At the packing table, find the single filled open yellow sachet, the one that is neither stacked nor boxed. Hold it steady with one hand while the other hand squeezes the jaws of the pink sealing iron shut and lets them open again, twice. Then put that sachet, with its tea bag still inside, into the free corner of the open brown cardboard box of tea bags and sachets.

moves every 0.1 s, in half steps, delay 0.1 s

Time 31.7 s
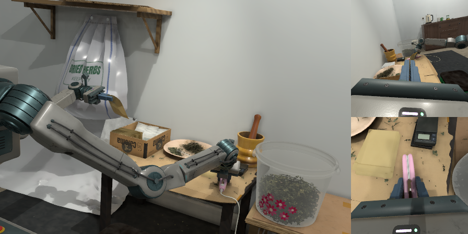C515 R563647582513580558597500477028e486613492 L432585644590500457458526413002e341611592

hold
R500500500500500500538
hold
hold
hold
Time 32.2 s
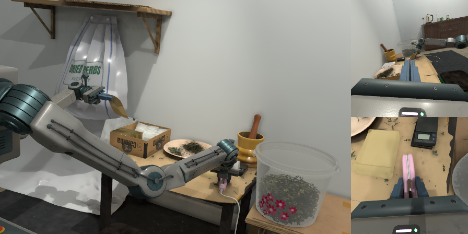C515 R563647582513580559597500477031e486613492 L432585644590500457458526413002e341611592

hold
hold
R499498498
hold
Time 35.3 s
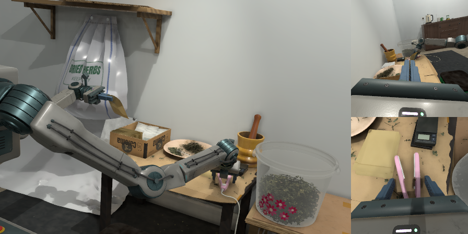C515 R563646582513580559597500477072e486613492 L432585644590500457458526413002e341611592

R484442495504496500496
R463428507513488502500
R439422522521478505493
R408424545532466508500
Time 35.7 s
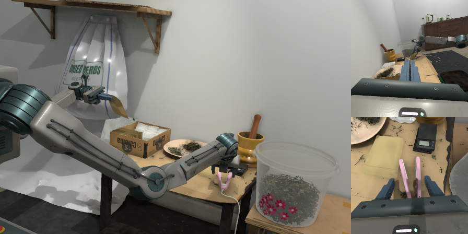C515 R560638581512579561598501479072e488612489 L432585644590500456458526413002e341611592

R382428564540456510500
R364432576545450512500
R355434581548446513495
R351434583551444514500
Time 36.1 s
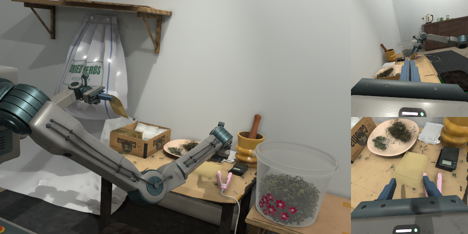C515 R544626590494566575600507501065e487615486 L432585644590500457458526413002e341611592

R349434582552444513500
R348434580552444513500
R350432579552444513495
R349432577552444513500
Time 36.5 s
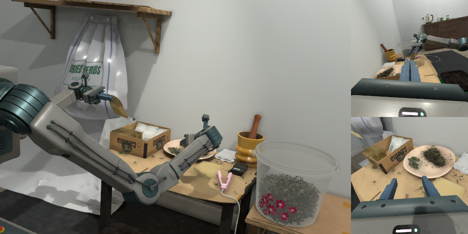C515 R520616603466542584594509534060e482619491 L432585644590500457458526413002e341611592

R350432576552444513497
R350434572552444513500
R354432570552444513500
R353434568551444514500
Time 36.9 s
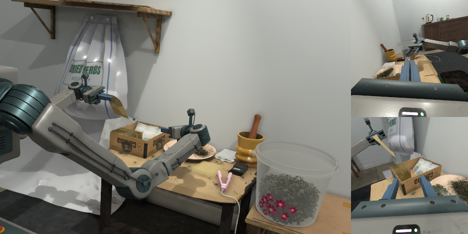C515 R496605616438515577578501563052e475620505 L432585644590500457458526413002e341611592

R356436566550446512500
R367440561547450511500
R384448551541456509497
R412460539532466508500
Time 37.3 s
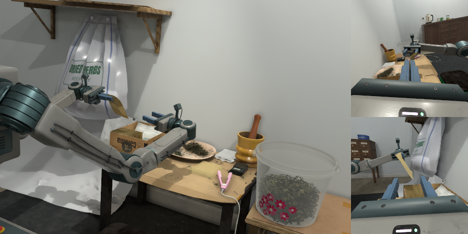C515 R473595626417491555556486582052e465615525 L432585644590500457458526413002e341611592

R436472525522476506500
R462484514513486502500
hold
hold
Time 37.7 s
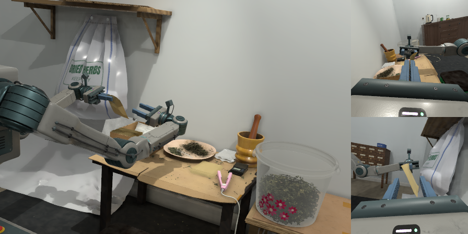C515 R461589632410480539543475587049e459608536 L432585644590500457458526413002e341611592

hold
R500500500500500500500
hold
hold
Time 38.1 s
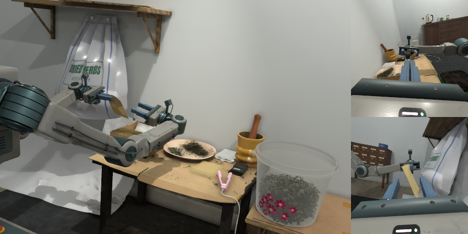C515 R460589632410480538542474587049e459607537 L432585644590500457458526413002e341611592

hold
R495500498502502499500
R490500499505506497500
R483502498512512496500
R477502494517518493500
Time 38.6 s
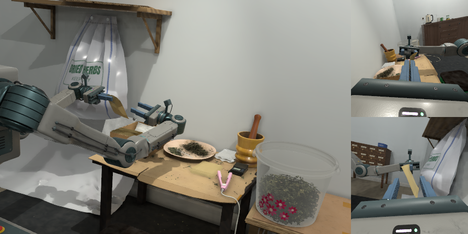C515 R459589632410480539543472586049e459608536 L432585644590500457458526413002e341611592

R469502494522524490500
R462500493526528488500
R458500493527528487500
R456500494528528489500
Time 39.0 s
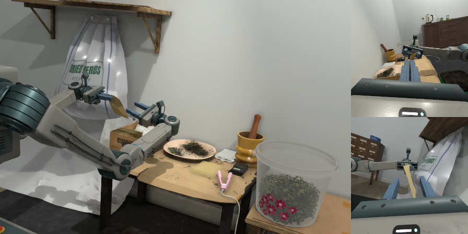C515 R454589632415480548552460575049e455618531 L432585644590500456458526413002e341611592

R456496499527526490500
R454494507521522493500
R450490518515514494500
R450488525
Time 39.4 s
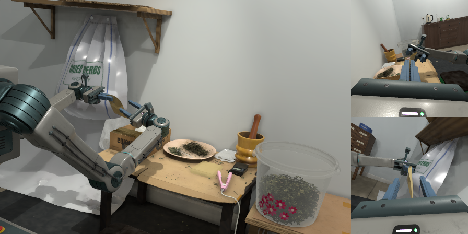C515 R447588632421477557559448561049e449627525 L432585644590500456458526413002e341611592

R450486529504504498500
R456488528502502499500
R465490524
R476494518
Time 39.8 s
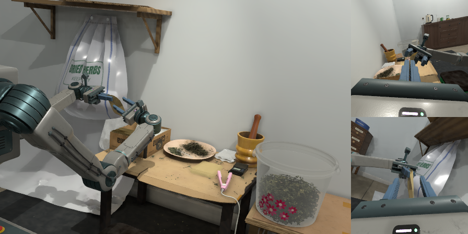C515 R439586637422476558560445558049e443628528 L432585644590500457458526413002e341611592

hold
hold
hold
R499500498500500500460
R499500498500500500460
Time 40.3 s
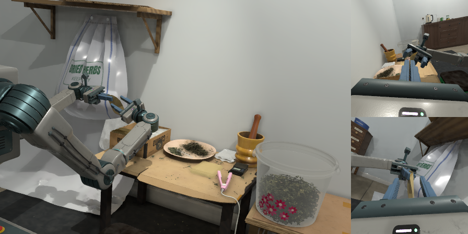C515 R437586638422476558560445558049e441628530 L432585644590500457458526413002e341611592

R499500498500500500460
hold
hold
R500500500500500500473
hold
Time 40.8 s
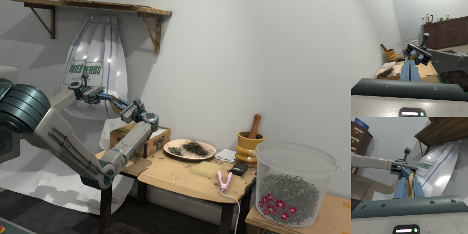C515 R437586638422476558560445558016e441628530 L432585644590500457458526413002e341611592

hold
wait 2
L499500498499500498538
hold
R499502498
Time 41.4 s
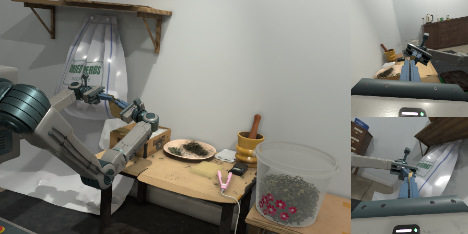C515 R437585638422476558560445558002e441628530 L432585644590500457458525413002e341611592

hold
hold
hold
L494502501
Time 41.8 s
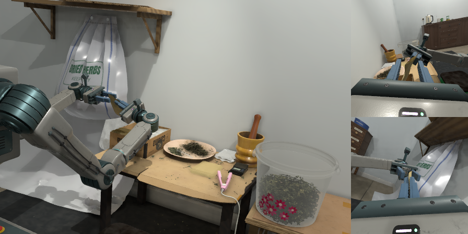C515 R437586638422476558560445558002e441628530 L432584644590500457458525413040e341612592

L486502503
R503500496 L470502507
R511498494 L451500511
R524496489498502501500 L433500516
